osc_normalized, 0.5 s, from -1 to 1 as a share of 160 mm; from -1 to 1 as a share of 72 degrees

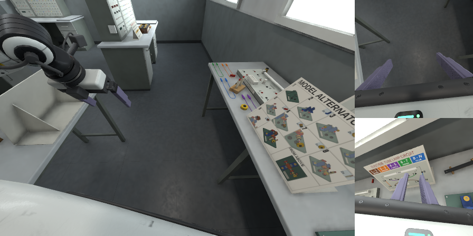R 343 -650 365, 42 -59 -69, -87 -5 -48, 32. L 429 342 250, 41 7 -91, 18 -98 0, 128. Base. Head 12 48. Camera 145 16 551, 65 14 -75, 21 -98 0

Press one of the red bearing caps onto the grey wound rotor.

[0.000, 0.000, 0.000, 0.000, 0.000, 0.000, 0.50, -0.002, -0.001, 0.001, 0.000, 0.000, 0.000, -1.00, 0.715, 0.015, 0.037, 0.000, 0.000]
